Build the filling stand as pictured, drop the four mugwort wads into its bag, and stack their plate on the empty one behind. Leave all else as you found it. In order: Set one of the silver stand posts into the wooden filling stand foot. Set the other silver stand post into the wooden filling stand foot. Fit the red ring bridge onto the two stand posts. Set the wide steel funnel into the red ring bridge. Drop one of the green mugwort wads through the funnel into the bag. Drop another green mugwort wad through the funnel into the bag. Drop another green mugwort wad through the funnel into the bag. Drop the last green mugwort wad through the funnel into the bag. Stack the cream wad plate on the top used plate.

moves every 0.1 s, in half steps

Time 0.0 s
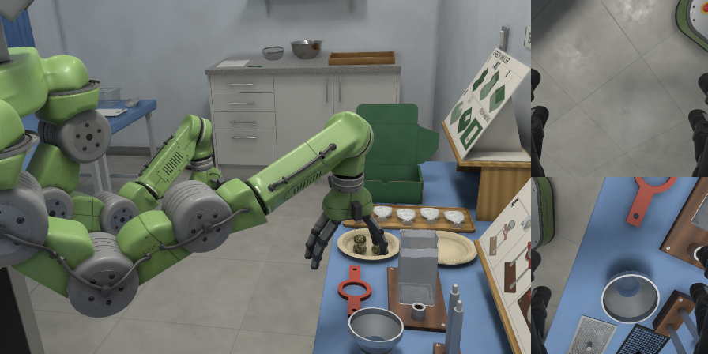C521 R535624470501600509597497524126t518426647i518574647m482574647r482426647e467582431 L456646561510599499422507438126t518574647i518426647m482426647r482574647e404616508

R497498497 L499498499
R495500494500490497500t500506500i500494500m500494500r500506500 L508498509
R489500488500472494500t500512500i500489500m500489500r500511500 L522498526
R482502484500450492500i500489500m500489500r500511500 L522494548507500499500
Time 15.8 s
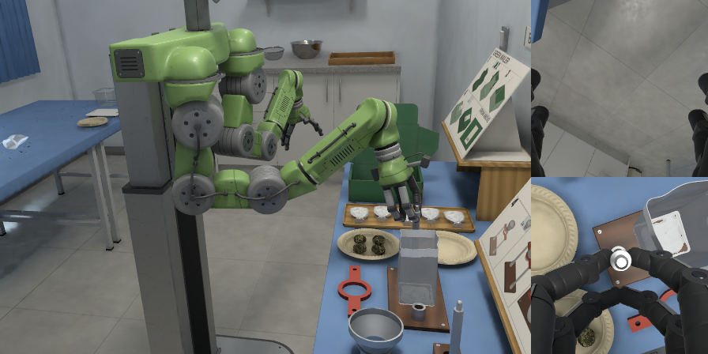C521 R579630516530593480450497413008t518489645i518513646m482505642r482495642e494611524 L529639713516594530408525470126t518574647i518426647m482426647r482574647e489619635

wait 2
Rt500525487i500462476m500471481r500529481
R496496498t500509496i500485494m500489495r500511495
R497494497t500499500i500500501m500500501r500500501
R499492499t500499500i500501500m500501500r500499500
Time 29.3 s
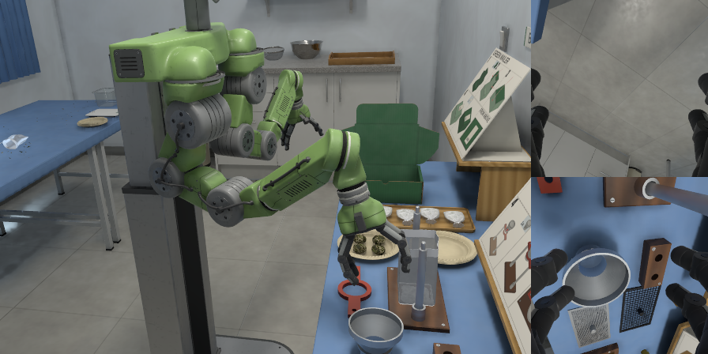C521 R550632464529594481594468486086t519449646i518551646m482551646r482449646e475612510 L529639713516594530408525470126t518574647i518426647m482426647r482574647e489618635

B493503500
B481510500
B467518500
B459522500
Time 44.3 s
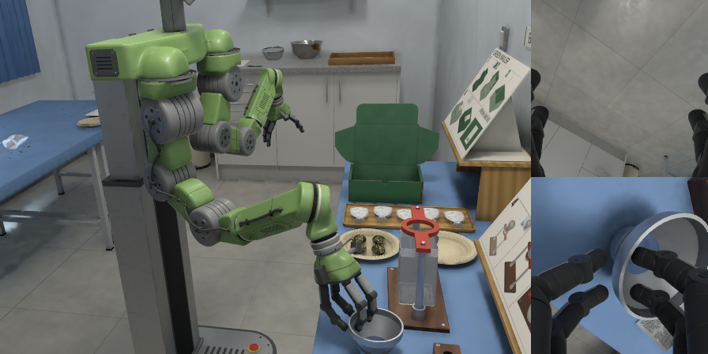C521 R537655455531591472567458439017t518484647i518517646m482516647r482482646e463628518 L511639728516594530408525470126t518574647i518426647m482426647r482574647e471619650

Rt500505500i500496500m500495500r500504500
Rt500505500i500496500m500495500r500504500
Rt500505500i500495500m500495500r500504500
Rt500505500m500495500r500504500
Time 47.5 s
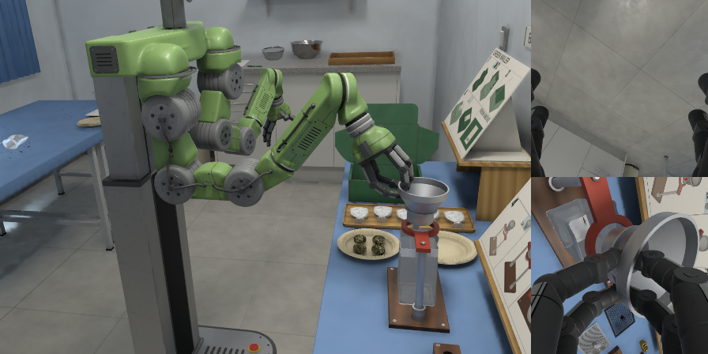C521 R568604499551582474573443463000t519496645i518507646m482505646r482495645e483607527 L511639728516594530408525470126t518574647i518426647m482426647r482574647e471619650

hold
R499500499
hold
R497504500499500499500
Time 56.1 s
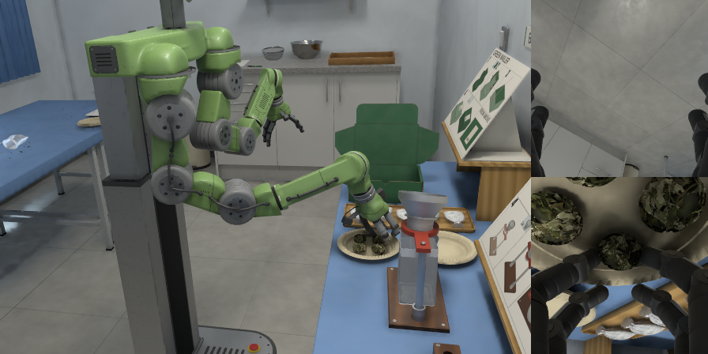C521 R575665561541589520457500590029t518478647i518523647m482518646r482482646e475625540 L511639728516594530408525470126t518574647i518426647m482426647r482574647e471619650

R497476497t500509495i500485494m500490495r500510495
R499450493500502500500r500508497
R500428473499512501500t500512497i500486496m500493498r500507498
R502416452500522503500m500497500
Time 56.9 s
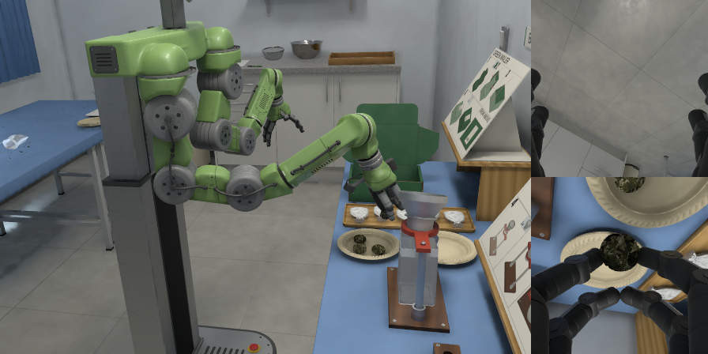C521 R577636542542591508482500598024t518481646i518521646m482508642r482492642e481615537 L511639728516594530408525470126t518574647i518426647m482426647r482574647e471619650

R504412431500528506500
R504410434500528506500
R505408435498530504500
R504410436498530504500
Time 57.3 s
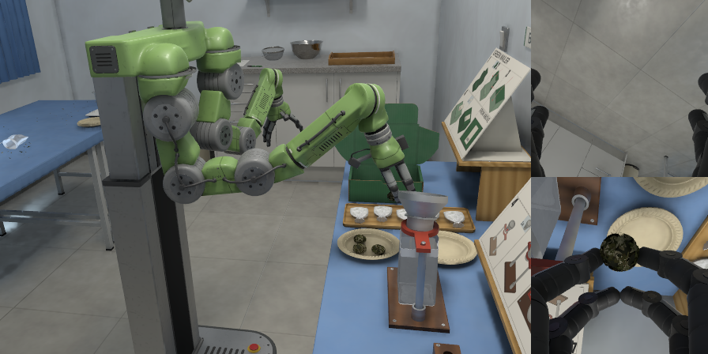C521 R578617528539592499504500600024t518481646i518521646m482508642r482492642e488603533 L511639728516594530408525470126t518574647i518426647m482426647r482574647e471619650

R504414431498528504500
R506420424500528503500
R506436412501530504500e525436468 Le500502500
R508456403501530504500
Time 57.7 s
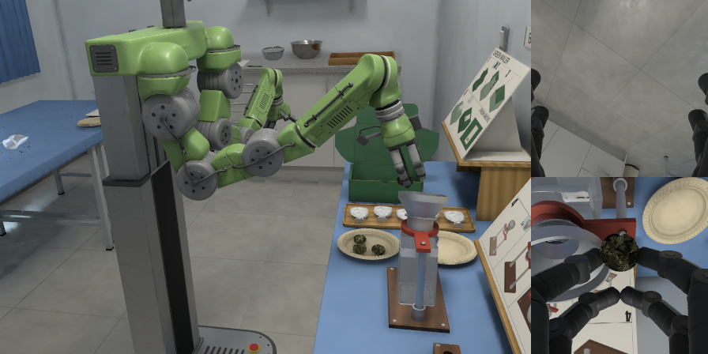C521 R580602511535593491525500597024t518481646i518521646m482508642r482492642e495589528 L511639728516594530408525470126t518574647i518426647m482426647r482574647e471619650

R509480396500528503500
R508502400500526503500
R506516427500520503500
R503524459500512500500
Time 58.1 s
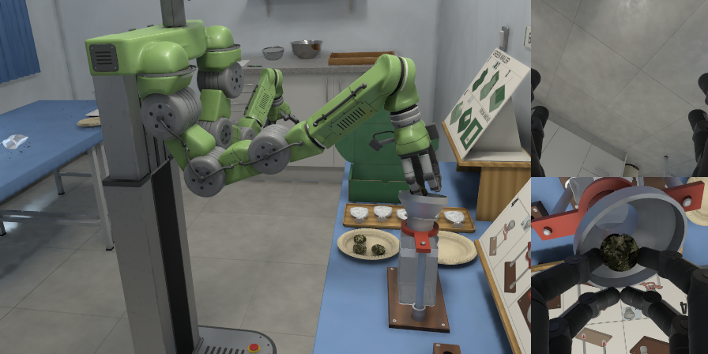C521 R582603493531594487541500591024t518481646i518521646m482508642r482492642e499584519 L511639728516594530408525470126t518574647i518426647m482426647r482574647e471619650

R501518483499506499500
hold
hold
R497500500
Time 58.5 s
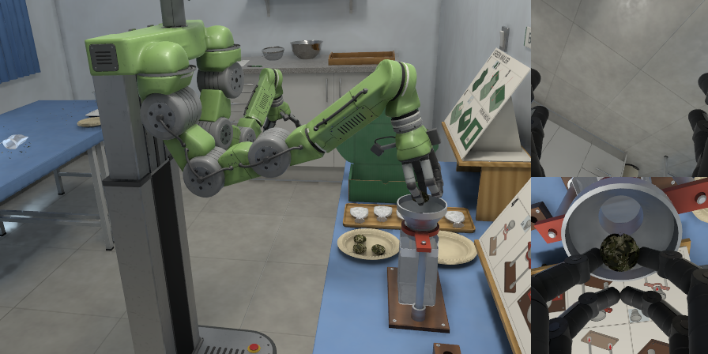C521 R582605492531594485542500591024t518481646i518521646m482508642r482492642e499586519 L511639728516594530408525470126t518574647i518426647m482426647r482574647e471619650

hold
hold
hold
hold
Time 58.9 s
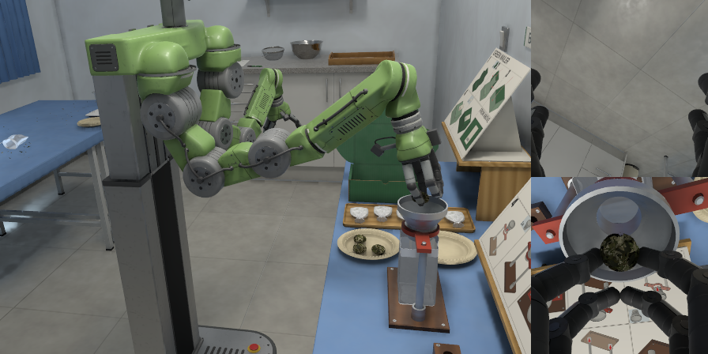C521 R582605491531594485542500591024t518481646i518521646m482508642r482492642e499586519 L511639728516594530408525470126t518574647i518426647m482426647r482574647e471619650

hold
hold
hold
hold
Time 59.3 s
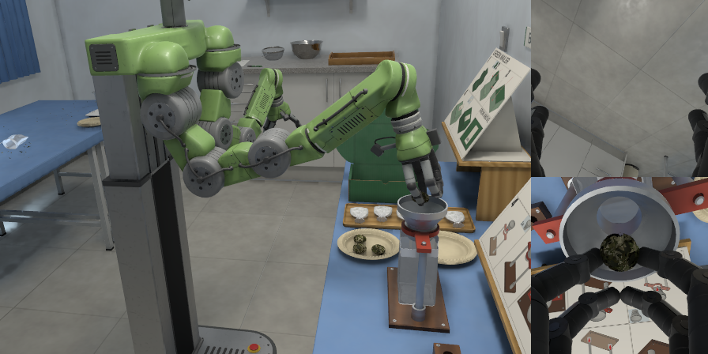C521 R582605491531594485542500591024t518481646i518521646m482508642r482492642e499586519 L511639728516594530408525470126t518574647i518426647m482426647r482574647e471619650

hold
hold
hold
hold
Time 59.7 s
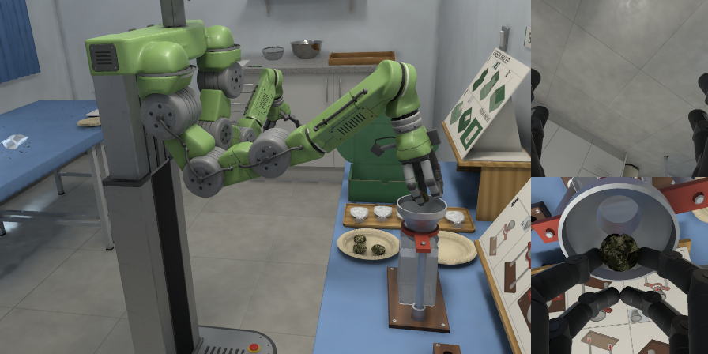C521 R582605491531594485542500591024t518481646i518521646m482508642r482492642e499586519 L511639728516594530408525470126t518574647i518426647m482426647r482574647e471619650

hold
hold
hold
hold
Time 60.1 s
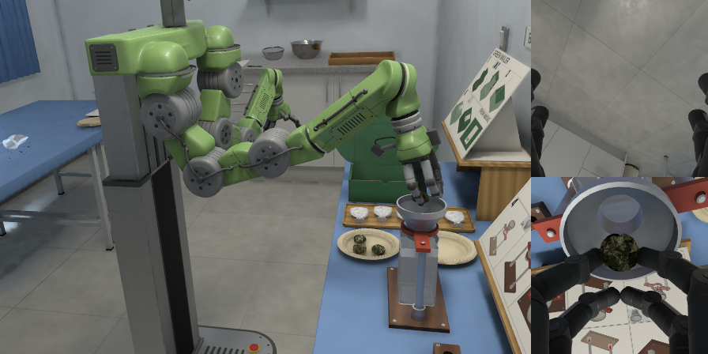C521 R582605491531594485542500591024t518481646i518521646m482508642r482492642e499586519 L511639728516594530408525470126t518574647i518426647m482426647r482574647e471619650

hold
hold
Rt500505498i500492498
R497496500t500501500i500499500
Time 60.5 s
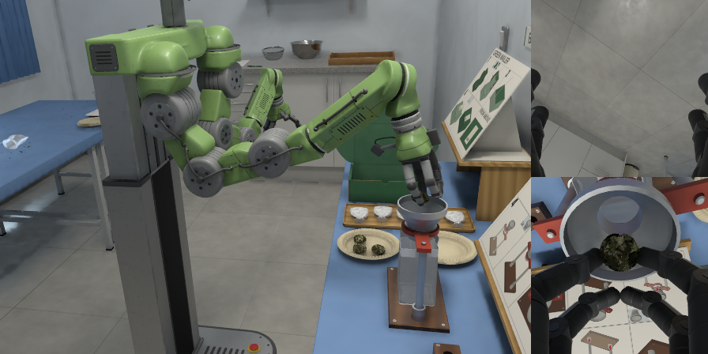C521 R582605491531594485542500591025t518480646i518521646m482508642r482492642e499586519 L511639728516594530408525470126t518574647i518426647m482426647r482574647e471619650

R497494500t500499500i500501500m500501500r500499500
R497492500t500498500i500501500m500502500r500498500
Ri500502499m500503500r500497500
R497492500t500498499i500502499m500504500r500496500
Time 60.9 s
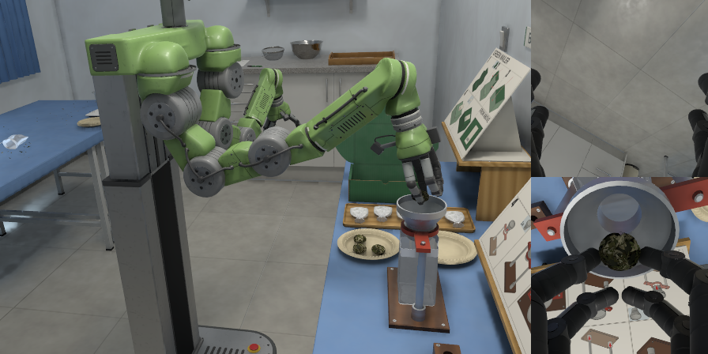C521 R582604492531594485542500591030t518478646i518524646m482510642r482491642e499586519 L511639728516594530408525470126t518574647i518426647m482426647r482574647e471619650

R495488510497492503500t500493500i500507500m500512502r500488502
R495484524491480503500t500494500m500514503r500486503
R491486546483458505500t500496501i500504501m500513504r500487504
R486492567476440512500i500500501m500509503r500491503
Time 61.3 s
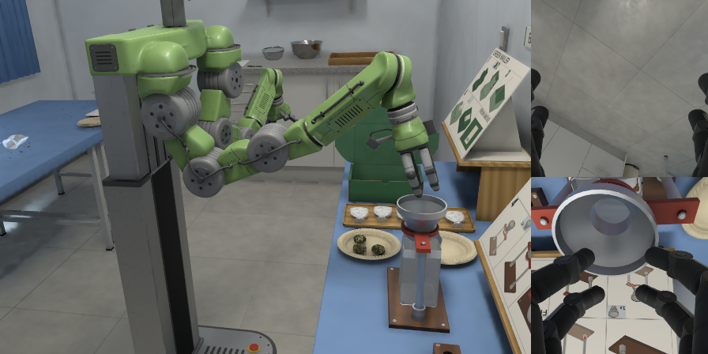C521 R581601499531594484521510597041t518472647i518529646m482523646r482477645e498584522 L511639728516594530408525470126t518574647i518426647m482426647r482574647e471619650

R484500580471432513500i500498500
R486510582471430513500r500497501
R486522576471430516500i500499500
R485532572471430516500m500501500
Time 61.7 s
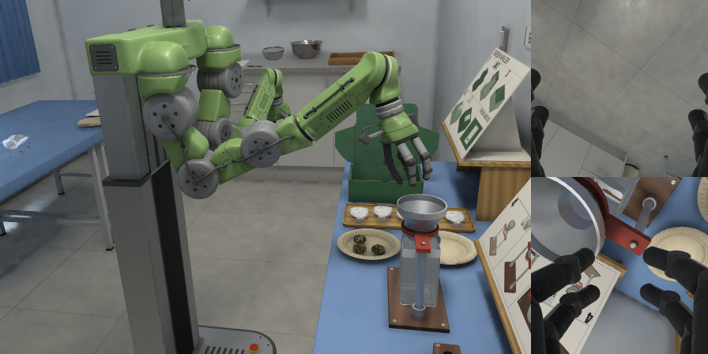C521 R578604516531593479469530590040t518472647i518528647m482526647r482473647e493585531 L511639728516594530408525470126t518574647i518426647m482426647r482574647e471619650

R485544563471430516500e479532536
R485554557472430517500e485548531 Le501502501
R485562549471430519500
R486566543471430519500
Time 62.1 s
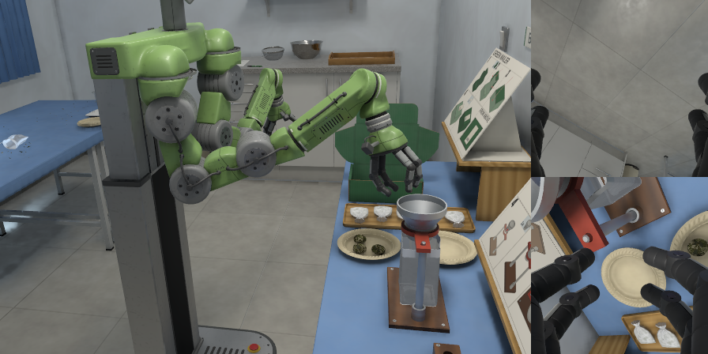C521 R576616527530592475426539554040t518472647i518528647m482527647r482473647e489593538 L511639728516594530408525470126t518574647i518426647m482426647r482574647e471619650

R486570541472430520500
R486570538472430520500
R486572535471432522500
R488574531471432522500
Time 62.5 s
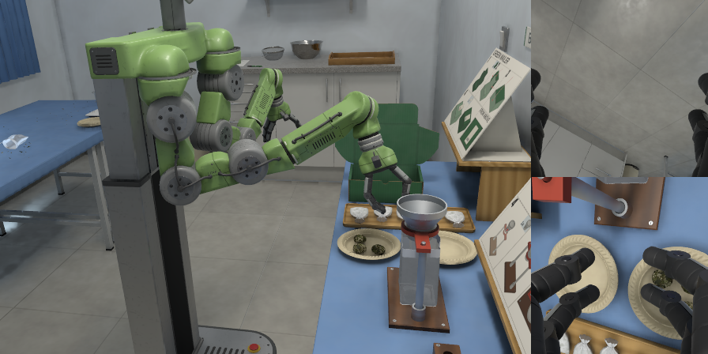C521 R573632536530591471405531501040t518472647i518528647m482527647r482473647e483599542 L511639728516594530408525470126t518574647i518426647m482426647r482574647e471619650

R489576529472432523500
R488576531472432523500
R488574528472432523500
R489570524475438523500
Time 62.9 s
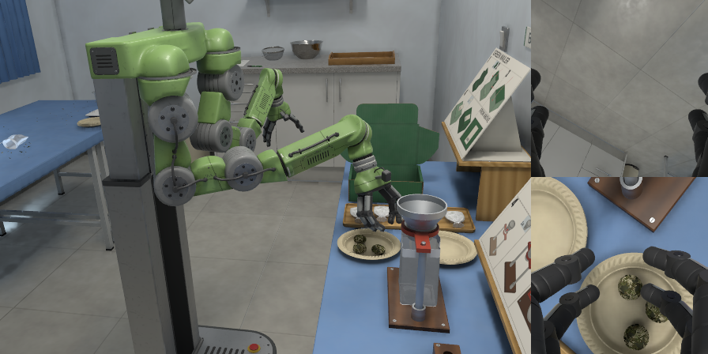C521 R571648542529590467414510450040t518472647i518528647m482527647r482473647e479605545 L511639728516594530408525470126t518574647i518426647m482426647r482574647e471619650

R492558515482454516500
R494544505490472510500
R496522501496488504500
hold
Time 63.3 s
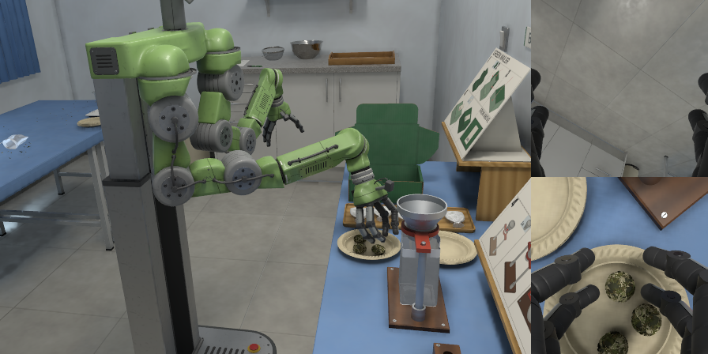C521 R571656543529589465424500435040t518472647i518528647m482527647r482473647e478608545 L511639728516594530408525470126t518574647i518426647m482426647r482574647e471619650

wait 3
R499498499
R499496499
hold
hold
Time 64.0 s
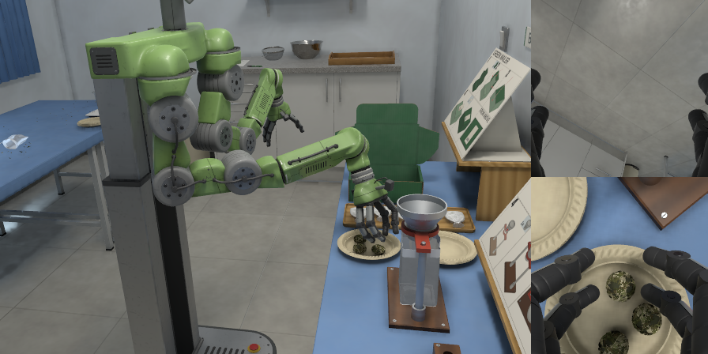C521 R571656543529589466424500435040t518472647i518528647m482527647r482473647e478607545 L511639728516594530408525470126t518574647i518426647m482426647r482574647e471619650

hold
R499510499
R499522499
R499532499
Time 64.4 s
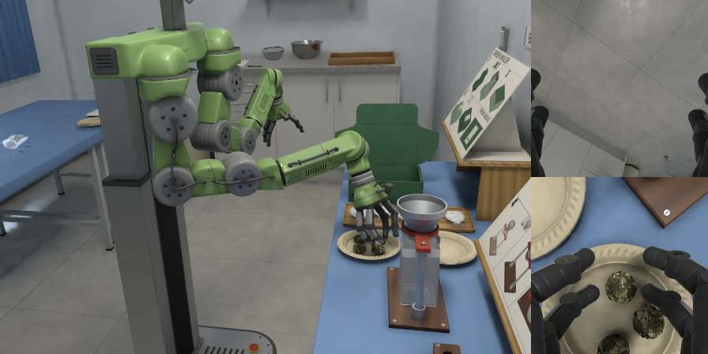C521 R571659543529589466424500435040t518472647i518528647m482527647r482473647e478608545 L511639728516594530408525470126t518574647i518426647m482426647r482574647e471619650

R499534499
R499530499
R496524498
R496512498
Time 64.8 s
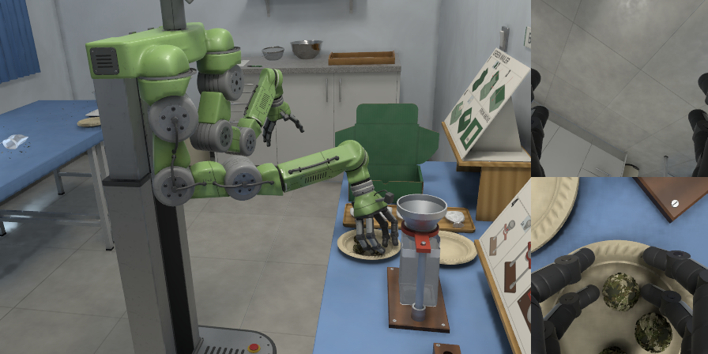C521 R571665543529589466424500435040t518472647i518528647m482527647r482473647e478611545 L511639728516594530408525470126t518574647i518426647m482426647r482574647e471619650

hold
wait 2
R499500499t500507500i500494500m500494500r500506500
R499502499t500512500i500489500m500488500r500512500
R499502499t500512500i500488500m500488500r500512500
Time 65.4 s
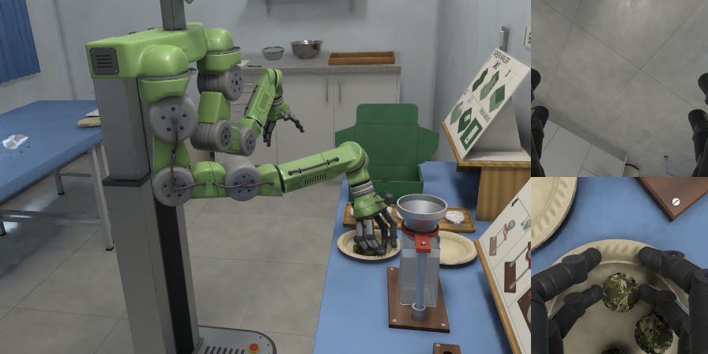C521 R571665543529589466424500435025t518480647i518521647m482523647r482477647e478612545 L511639728516594530408525470126t518574647i518426647m482426647r482574647e471619650

Rt500502499i500496499m500496499r500504499
Rt500502498i500495497m500491496r500509496
R499498499t500504496i500491495m500485493r500514493
R499476499t500506497r500515494
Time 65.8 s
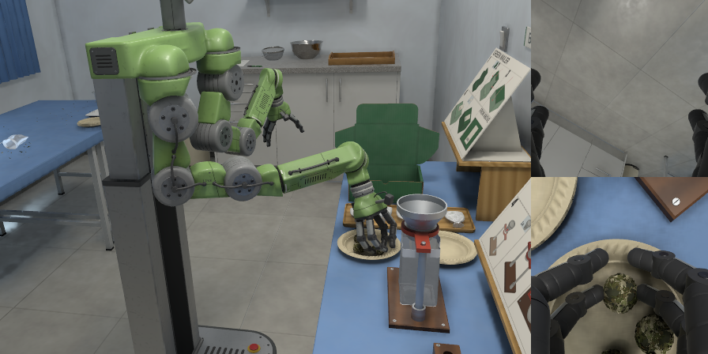C521 R571665543529589466424500435011t518485644i518513643m482521646r482479646e478612545 L511639728516594530408525470126t518574647i518426647m482426647r482574647e471619650

R499448496t500504498m500486495r500514495
R502420482500496500500i500498500
R504402466501492501500e508472488 Le500498500
R506396454503490503500e515474484 Le500496500
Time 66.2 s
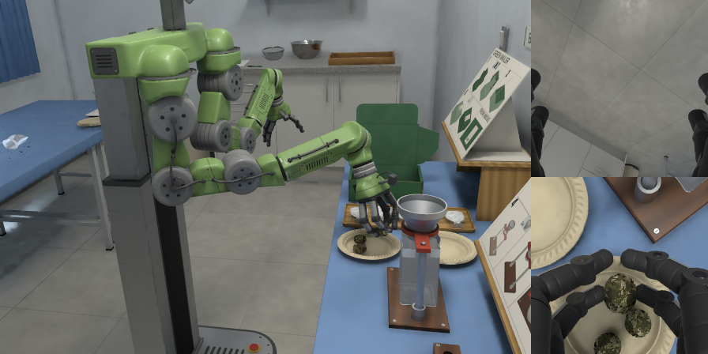C521 R572648539530590468427500432005t518488643i518509643m482520646r482480646e478607544 L511639728516594530408525470126t518574647i518426647m482426647r482574647e471619650

R508398449504488504500
R510398447504488504500
R509398448504490504500
R509396448503490503500
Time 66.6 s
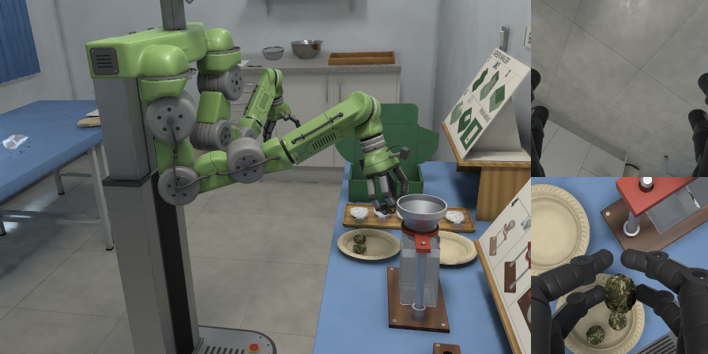C521 R574626528530591473432500426005t518488643i518509643m482520646r482480646e483597540 L511639728516594530408525470126t518574647i518426647m482426647r482574647e471619650

R509398448503488503500
R511402444503490503500
R514406438501490504500
R516424423501488504500
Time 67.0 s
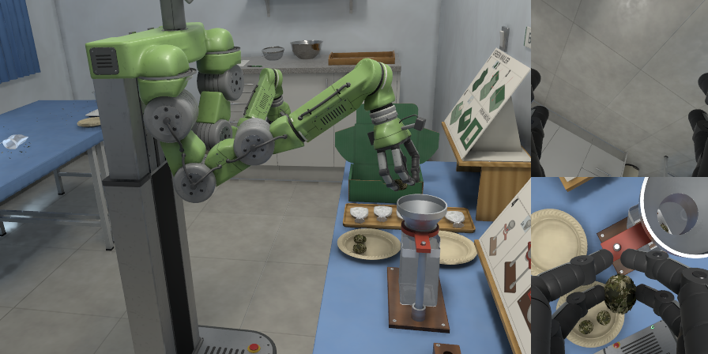C521 R577606516530593477439500421005t518488643i518509643m482520646r482480646e489584534 L511639728516594530408525470126t518574647i518426647m482426647r482574647e471619650

R518450404503488503500
R518478393503490503500
R517496394501490501500
R513512423501492501500
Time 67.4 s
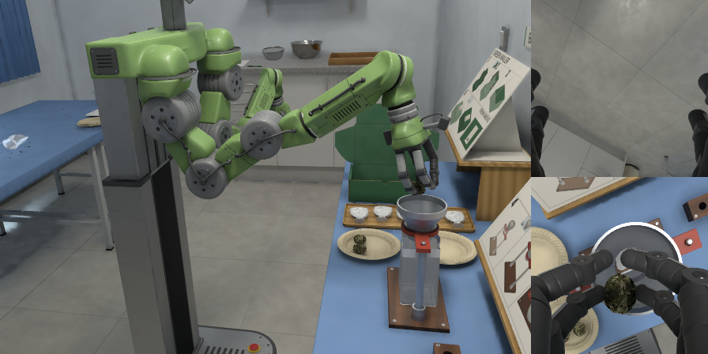C521 R581602495529594481445500416005t518488643i518509643m482520646r482480646e495577524 L511639728516594530408525470126t518574647i518426647m482426647r482574647e471619650

R506520454
R501516480
hold
hold
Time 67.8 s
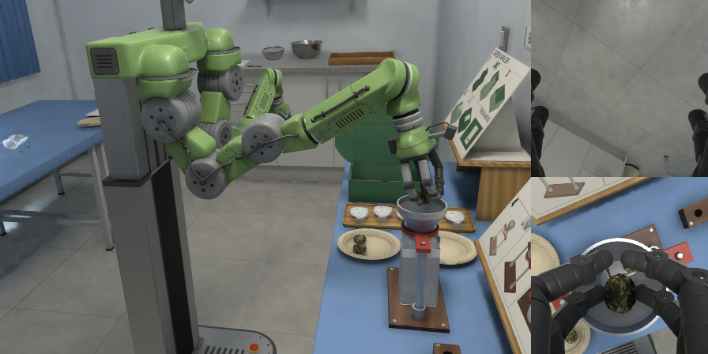C521 R582605491529594481446500416005t518488643i518509643m482520646r482480646e496578521 L511639728516594530408525470126t518574647i518426647m482426647r482574647e471619650

R499498501500498500500
hold
hold
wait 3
R496500498
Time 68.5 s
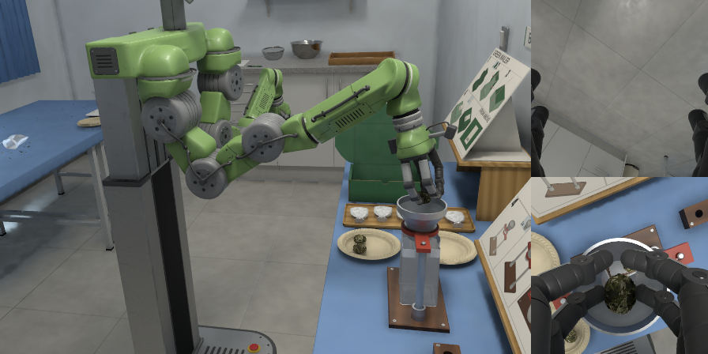C521 R582605491529594482447500415005t518488643i518509643m482520646r482480646e496578521 L511639728516594530408525470126t518574647i518426647m482426647r482574647e471619650

hold
R497500500
hold
R497498500
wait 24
R497496500t500499500m500488496r500512496
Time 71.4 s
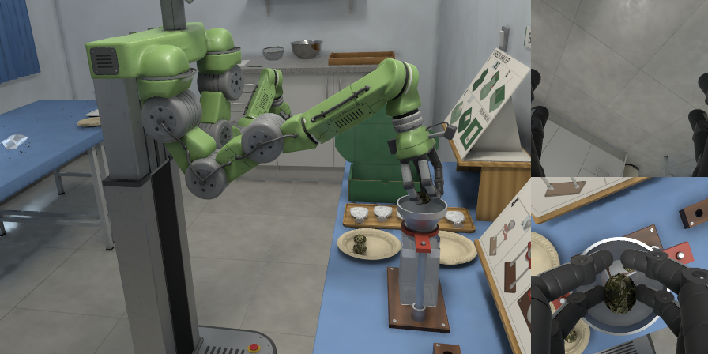C521 R582605491529594482447500415005t518488643i518509643m482520646r482480646e496578521 L511639728516594530408525470126t518574647i518426647m482426647r482574647e471619650

R497494500t500496501i500505501m500493497r500507497
R499494499t500489503i500513503m500501500r500498500e507508499 Le500498500
R499494499t500486503i500518504m500507501r500493501e507510499
Rm500507501r500492501e507508499
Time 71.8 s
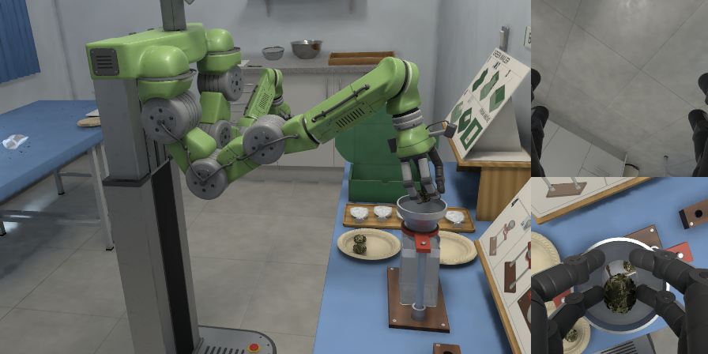C521 R582604491529594482447500415025t518478646i518519645m482522646r482478646e497579521 L511639728516594530408525470126t518574647i518426647m482426647r482574647e471618650

R496492501m500507501
R494488511m500503500r500497500
R489482526
R481486556499502499500m500499500
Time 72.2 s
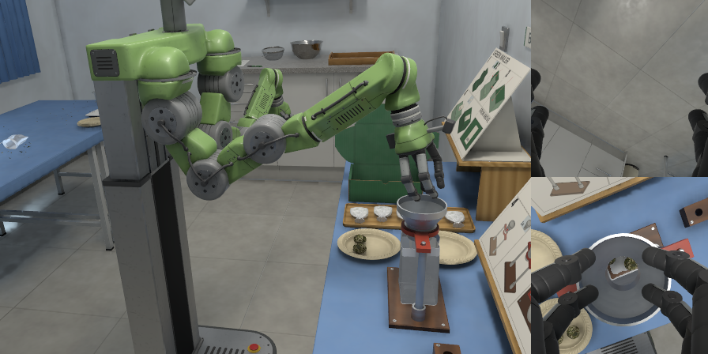C521 R581602494529594482447500415038t518473646i518527647m482528647r482472647e496578522 L511639728516594530408525470126t518574647i518426647m482426647r482574647e471619650

R474494584
R471510595499502499500
R471524595
R473544588499502499500
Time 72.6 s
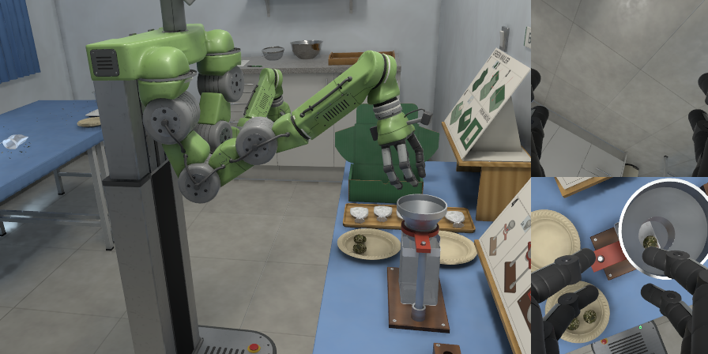C521 R576603513530593480446500416038t518473646i518527647m482527647r482472646e490583531 L511639728516594530408525470126t518574647i518426647m482426647r482574647e471619650

R474558578
R476570571501500499500
R478576564501500499500
R479582560
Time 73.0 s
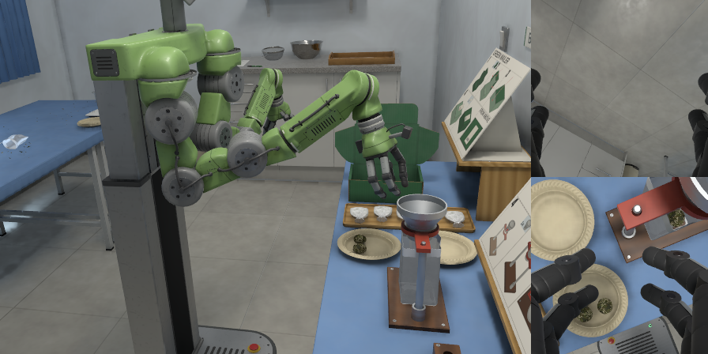C521 R571618529531593479445500417038t518473646i518527647m482527647r482472646e483594538 L511639728516594530408525470126t518574647i518426647m482426647r482574647e471619650

R479582560499502499500
R479580563
R478576564
R478574564500500497500
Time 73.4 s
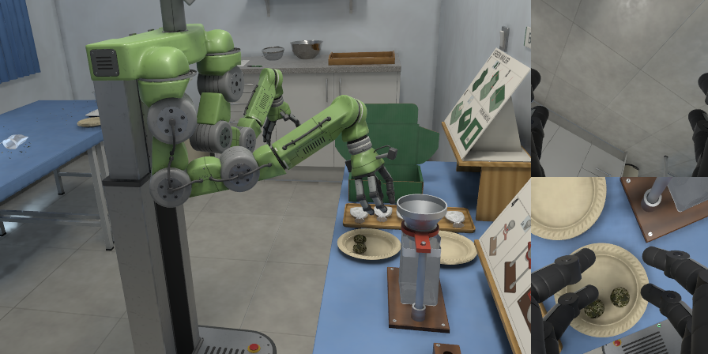C521 R567635542532592478444499417038t518473646i518527647m482527647r482472646e477605542 L511639728516594530408525470126t518574647i518426647m482426647r482574647e471619650

R476574566
R475570567499502499500
R476566563499502499500
R483556543
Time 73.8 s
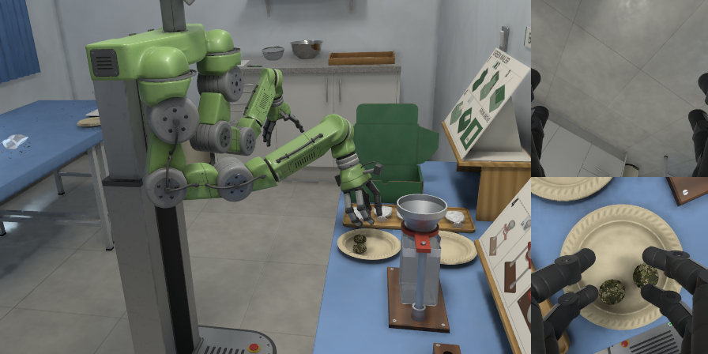C521 R563650556533592476443499418038t518473646i518527647m482527647r482472646e472613546 L511639728516594530408525470126t518574647i518426647m482426647r482574647e471619650

R491542522501500499500
R496522507
hold
hold
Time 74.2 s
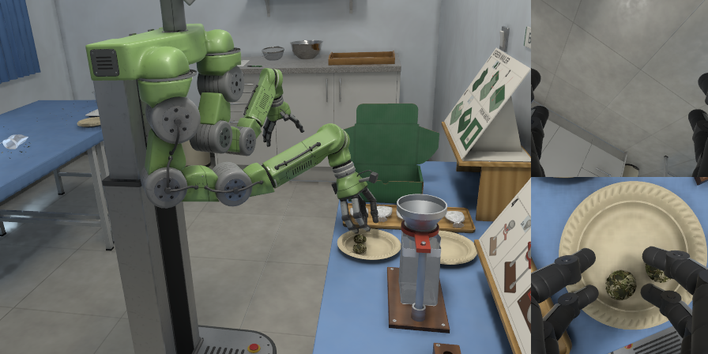C521 R562656560533591477443500418038t518473646i518527647m482527647r482472646e471616547 L511639728516594530408525470126t518574647i518426647m482426647r482574647e471619650

hold
hold
R499510499
R499522499
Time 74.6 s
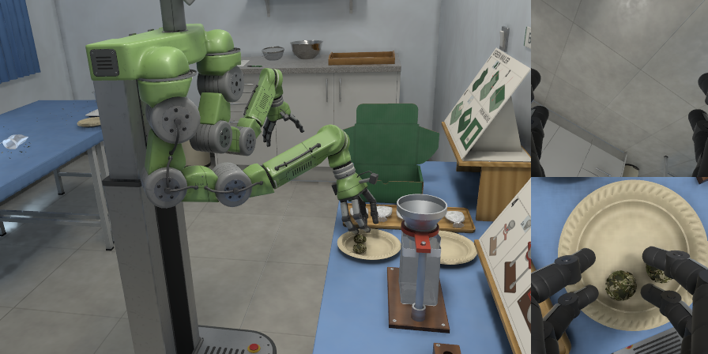C521 R562657560533591477443500418038t518473646i518527647m482527647r482472646e471616547 L511639728516594530408525470126t518574647i518426647m482426647r482574647e471619650

R497530497
R496534498
R497530500
R497522500
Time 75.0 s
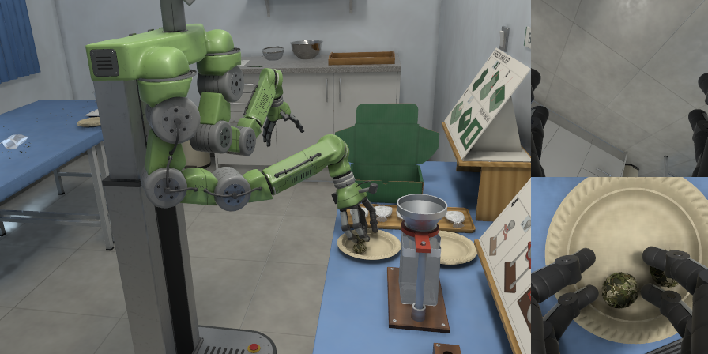C521 R562664560533592477443500418038t518473646i518527647m482527647r482472646e470619547 L511639728516594530408525470126t518574647i518426647m482426647r482574647e471619650

R499510499
hold
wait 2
R497500500t500505500i500494500m500494500r500505500
R497502500t500511500i500489500m500489500r500511500
